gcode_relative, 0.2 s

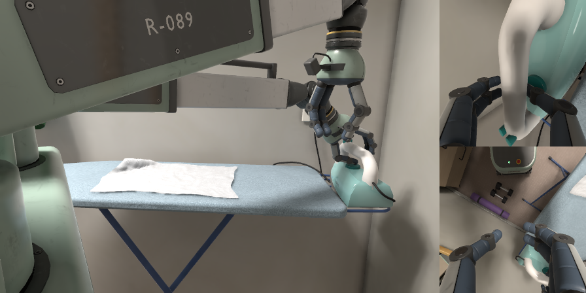R 604 -32 1092, 0 0 -100, 0 100 0, 35, tips 0 -27 146, 12 25 147, -12 25 147. L 902 102 977, 66 -28 -70, -57 42 -71, 32, tips 0 24 144, 12 -26 146, -12 -24 146. Camera 134 -395 1182, 50 84 -22, 86 -51 1

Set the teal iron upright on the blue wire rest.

T1 G91 G1 X0.0 Y0.0 Z0.0 A0.0 B0.0 C0.0 S35.2
T2 G91 G1 X-3.8 Y2.0 Z4.1 A0.0 B0.0 C0.0 S49.4
T2 M100 (thumb) 0.0 4.9 0.6
T2 M100 (middle) 0.0 -0.9 -0.3
